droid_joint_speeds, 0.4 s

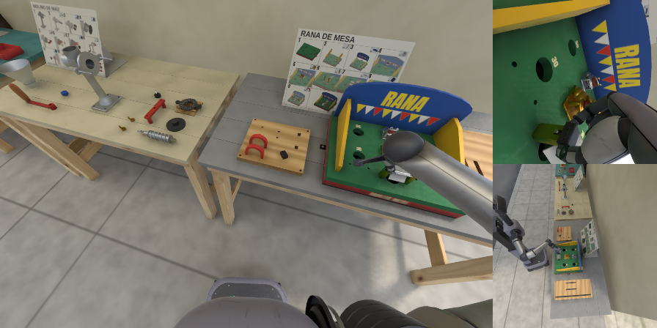R joints 106 83 68 112 -135 -78 47, 464 -414 51, -15 -41 -90, 94 -35 0, 13, tips 8 22 104, 12 57 105, 6 37 52, -8 36 47. Torso joints 715. Base. Camera 119 3 528, 58 2 -81, 3 -100 0

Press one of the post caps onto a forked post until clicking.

[0.10, 0.00, 0.06, 0.03, 0.08, -0.12, -0.08, 0.80, -0.017, -0.074, 0.024, -0.012, 0.071, 0.025, 0.000, 0.000, 0.000, 0.000, 0.000, 0.000, 0.000, 0.000, 0.000, 0.000]
